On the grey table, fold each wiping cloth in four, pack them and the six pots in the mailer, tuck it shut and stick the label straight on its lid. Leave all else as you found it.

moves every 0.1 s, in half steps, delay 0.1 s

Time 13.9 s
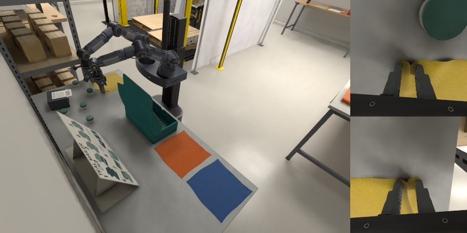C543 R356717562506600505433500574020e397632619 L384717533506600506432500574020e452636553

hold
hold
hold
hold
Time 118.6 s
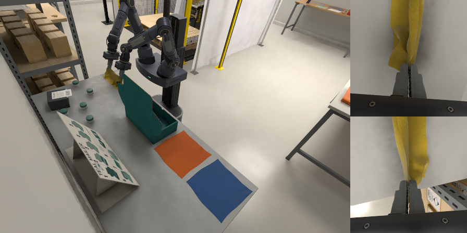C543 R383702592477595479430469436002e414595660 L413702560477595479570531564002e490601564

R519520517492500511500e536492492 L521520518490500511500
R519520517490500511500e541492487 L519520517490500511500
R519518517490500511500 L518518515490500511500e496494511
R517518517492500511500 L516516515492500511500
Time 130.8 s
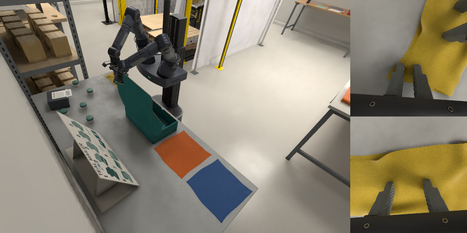C543 R401717577500600500433500574044e429606628 L411716551474592528548487587014e490618543

L512468488500498498500
L519462485499490494500
L525460482499482492500
L536454478500474490500
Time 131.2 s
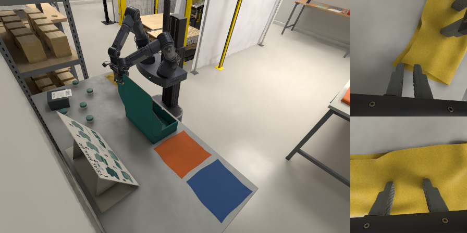C543 R401717577500600500433500574044e429606628 L413710548475593527545486588014e494614545

L545450471500470488500
L555444465500470486500
L562440460500472486500
L568434455500470486500
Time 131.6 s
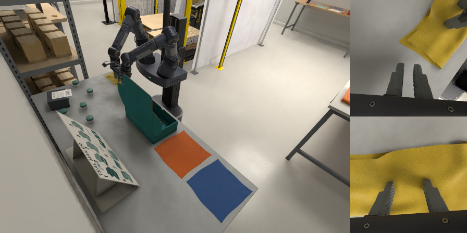C543 R401717577500600500433500574044e429606628 L422699542478595522526483595014e501607551

L568438459500472488500
L547460473501484492500
L518484491501494496500
hold
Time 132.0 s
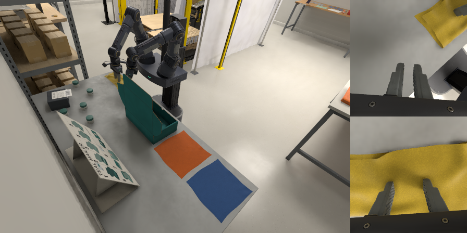C543 R401717577500600500433500574044e429606628 L435688534482596519507482598014e510602558

hold
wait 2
R500504502500500500490
hold
hold
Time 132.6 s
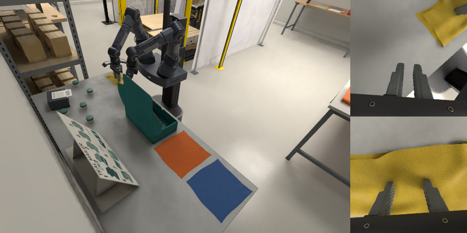C543 R401717577500600500433500574044e429606628 L435688534482597519506482598014e509602558

hold
hold
L502498502
hold
hold
L500498502
hold
hold
R499504504500500500490
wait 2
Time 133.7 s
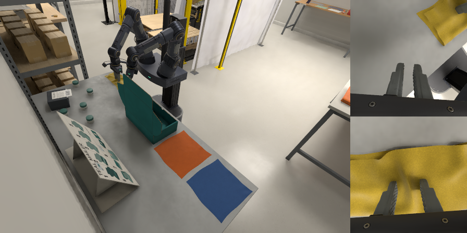C543 R401717577500600500433500574035e429606628 L435687534482597519506482598014e510602558

hold
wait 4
R502504502500500500490
hold
hold
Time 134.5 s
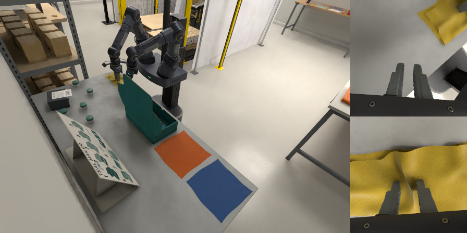C543 R401717577500600500433500574025e429606628 L435687534482597519506482598014e510602558

hold
R499504504
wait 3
R499504504500500500492
R499504504500500500492
R499504504500500500493
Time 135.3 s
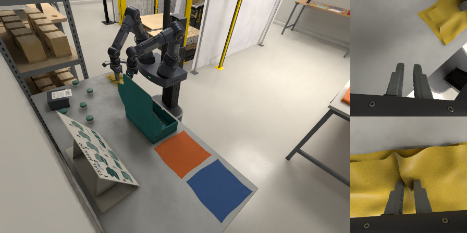C543 R401717577500600500433500574015e429606628 L435687534482597519506482598014e510602558

hold
R502504502500500500495
hold
hold
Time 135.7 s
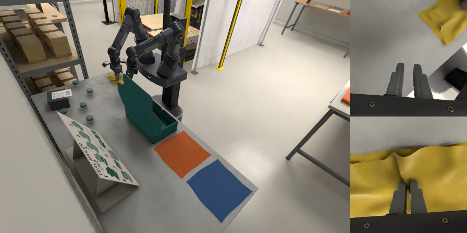C543 R401717577500600500433500574005e429606629 L435687534482597519506482598014e510602558

hold
hold
hold
R502504502500500500520
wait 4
